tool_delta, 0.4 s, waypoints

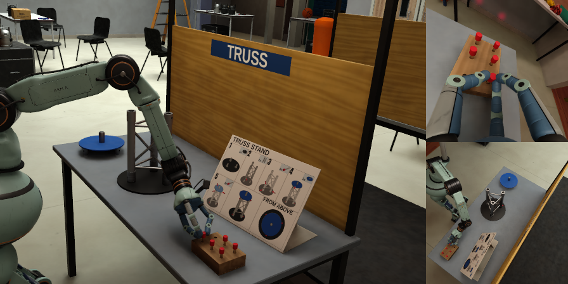R 1 697 1170, 37 49 -78, -90 0 -43, 7, tips 0 -22 146, 5 2 147, -5 2 147. Base. Camera 1484, 2 33 94, 100 -6 0

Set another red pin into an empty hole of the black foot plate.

R521500488500500500508t500515494i478489484m521489485
